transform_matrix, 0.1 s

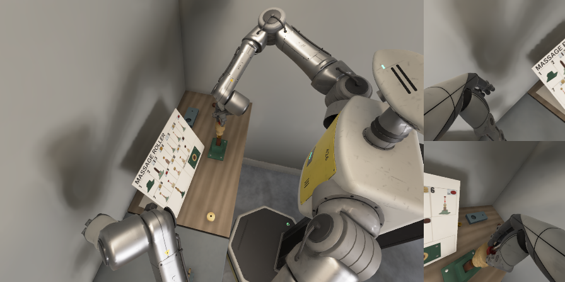R 511 -219 240, -1 0 -100, 64 -76 -1, 16, tips 15 31 135, 26 63 135, 7 65 135, -12 47 60. L 582 399 340, 0 0 -100, -100 0 0, 104, tips 9 10 133, 25 -112 135, 7 -113 135, -11 -113 131. Base. Camera 302 432 982, 21 -56 -80, -91 -40 4
right matrix: 0.764 0.645 -0.006 0.511 0.645 -0.764 0.002 -0.219 -0.003 -0.005 -1.000 0.240; gripper: 0.016; thumb: 0.015 0.031 0.135; index: 0.026 0.063 0.135; middle: 0.007 0.065 0.135; ring: -0.012 0.047 0.060
left matrix: 0.000 -1.000 -0.002 0.582 -1.000 0.000 -0.002 0.399 0.002 0.002 -1.000 0.340; gripper: 0.104; thumb: 0.009 0.010 0.133; index: 0.025 -0.112 0.135; middle: 0.007 -0.113 0.135; ring: -0.011 -0.113 0.131
base: 0.000 0.000 0.000

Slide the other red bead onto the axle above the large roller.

right matrix: 0.764 0.645 -0.006 0.511 0.645 -0.764 0.001 -0.219 -0.004 -0.004 -1.000 0.240; gripper: 0.018; index: 0.026 0.064 0.135; middle: 0.007 0.066 0.135; ring: -0.011 0.046 0.060
left matrix: 0.000 -1.000 -0.002 0.582 -1.000 0.000 0.000 0.398 0.000 0.002 -1.000 0.340
